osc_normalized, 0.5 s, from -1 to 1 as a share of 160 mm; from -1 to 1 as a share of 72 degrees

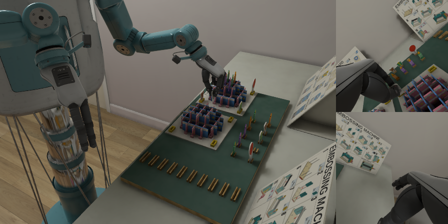R 473 19 329, 0 0 -100, 100 0 0, 96, tips 15 -12 123, 21 106 124, 4 106 125. L 269 522 156, 6 3 -100, -83 -56 -7, 0, tips 15 -40 124, 16 -53 125, 7 -45 63. Base. Camera 1008 -53 710, -73 38 -56, 48 88 -3

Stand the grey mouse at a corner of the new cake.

[0.000, 0.000, 0.000, 0.000, 0.000, 0.000, -1.00, 0.000, 0.000, 0.000, 0.000, 0.000, 0.000, 0.000, 0.000, 0.000, -0.598, -0.090, -0.302, 0.012, -0.018, 0.015, 1.00, 0.000, 0.000, 0.000, 0.000, 0.000, 0.000, 0.000, 0.000, 0.000, 0.000, 0.000, 0.000]
